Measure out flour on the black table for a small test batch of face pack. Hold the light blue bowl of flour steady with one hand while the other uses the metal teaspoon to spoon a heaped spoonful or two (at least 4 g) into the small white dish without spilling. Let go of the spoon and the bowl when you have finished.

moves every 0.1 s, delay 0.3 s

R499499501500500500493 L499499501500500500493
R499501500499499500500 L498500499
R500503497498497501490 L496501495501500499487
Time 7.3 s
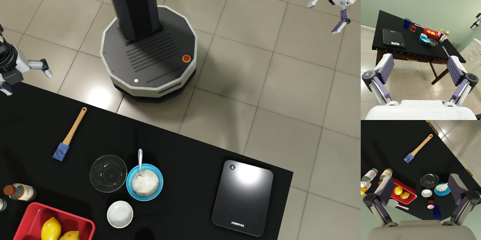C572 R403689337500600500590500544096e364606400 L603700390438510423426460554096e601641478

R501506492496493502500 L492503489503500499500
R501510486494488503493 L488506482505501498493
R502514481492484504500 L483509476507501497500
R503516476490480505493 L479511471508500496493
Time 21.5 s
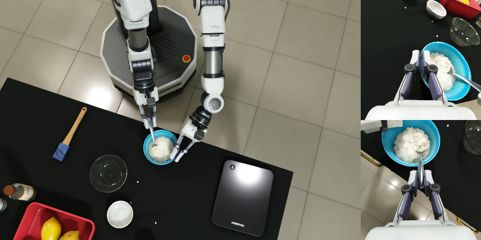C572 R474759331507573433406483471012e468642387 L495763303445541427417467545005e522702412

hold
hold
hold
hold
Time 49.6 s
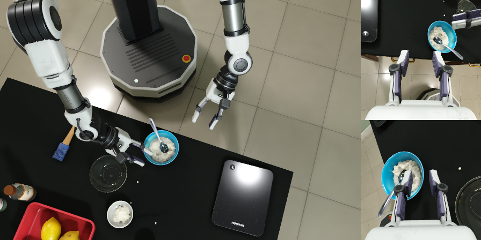C572 R470758301566570473437533430032e420654358 L518738326459569441409473531045e525646413

R505505501
R503503501
hold
hold
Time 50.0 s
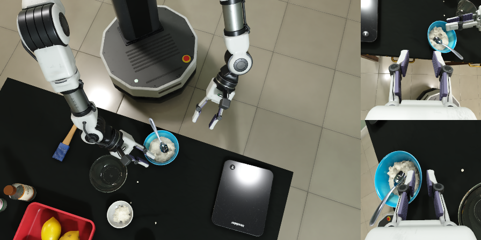C572 R472762300566571473437532430016e423658357 L518738326459569441409473531045e525646413

R501498502500500500485
hold
hold
R500499502
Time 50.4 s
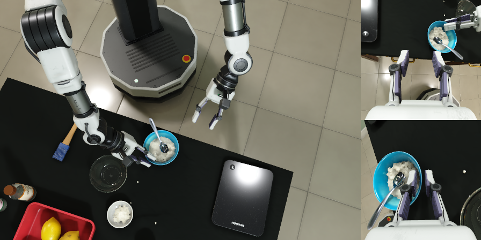C572 R473763300566571474437533430015e423659357 L518738326459569441409473531045e525646413

hold
R499499500
R499498498499501500500
R497497495
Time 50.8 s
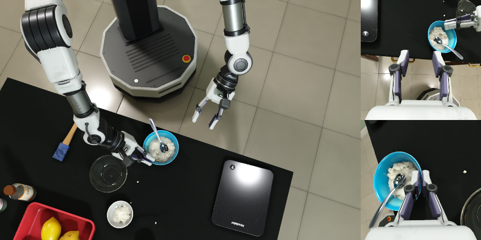C572 R473763300566571474437533430004e424659357 L518738326459569441409473531045e525646413

R496496492500502500500
R494497489500502500500
R493498485500502500500
R491498481500503500500
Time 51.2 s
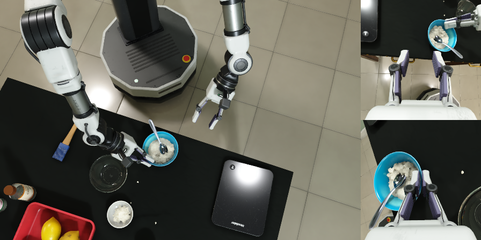C572 R472763299566570473436532430004e423660357 L518738326459569441409473531045e525646413

R490498478500504500500
R489498478499504500500
R490498480499504500500
R492498482
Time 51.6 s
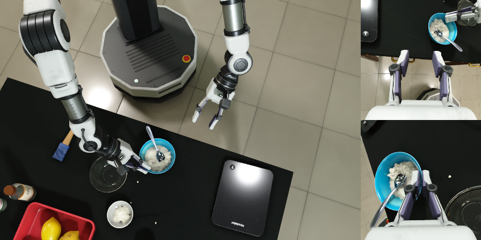C572 R469763292565571471434533432004e421663356 L518738326459569441409473531045e525646413

R493499485500503500500
R494499488
R495500491499502500500
R497500495
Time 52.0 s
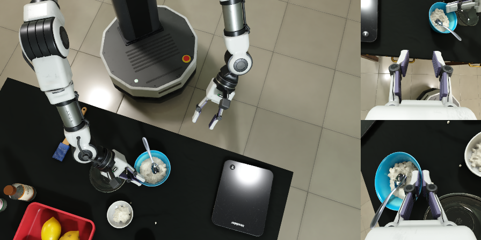C572 R465763283563571468431532435004e419668355 L518738326459569441409473531045e525646413

R499500498499501500500
R500500500
hold
hold
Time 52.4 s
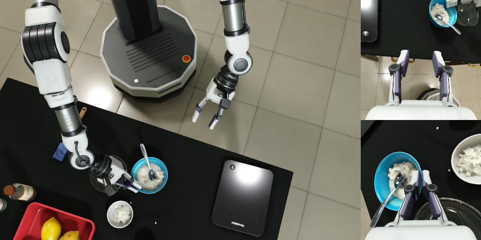C572 R463763278563570466429532437004e418672355 L518738326459569441409473531045e525646413

hold
R500499502500500500520
hold
hold
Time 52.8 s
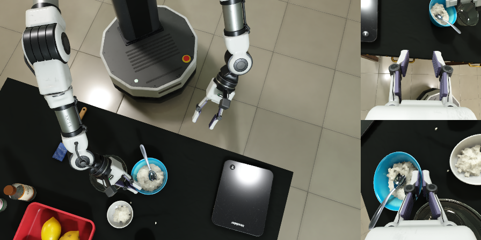C572 R463763277562570466429533437004e418673355 L518738326459569441409473531045e525646413

hold
R500497502
R498495502
R495491503
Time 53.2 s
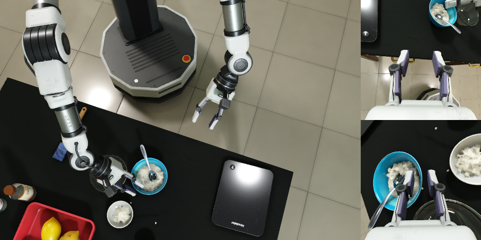C572 R463764277562570466429533437026e418673355 L518739326459569441409473531045e525646413

R491486504
R489480506
R485470508501501501500
R482460512501501501519
